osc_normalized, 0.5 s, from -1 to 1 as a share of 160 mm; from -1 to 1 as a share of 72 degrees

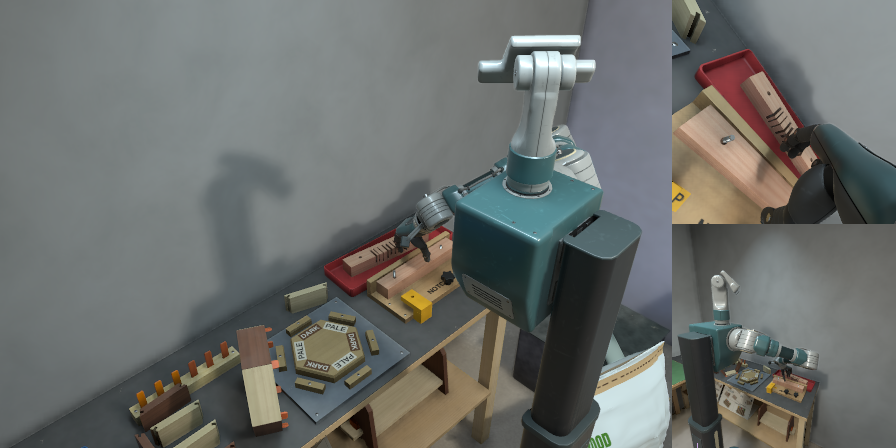R 478 -214 99, -8 -26 -96, 100 2 -8, 71, tips 15 7 124, 24 93 126, 7 93 127, -10 40 65, -21 40 58. Base. Camera -411 814 1186, 62 -52 -59, -67 -74 -5

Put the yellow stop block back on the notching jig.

[-0.152, 0.177, 0.068, 0.147, 0.135, 0.332, -0.43, 0.000, 0.000, 0.000, -0.001, -0.018, 0.001, -0.003, -0.018, -0.008, 0.000, 0.000, 0.000, -0.002, -0.001, 0.004, 0.000, 0.000, 0.000]
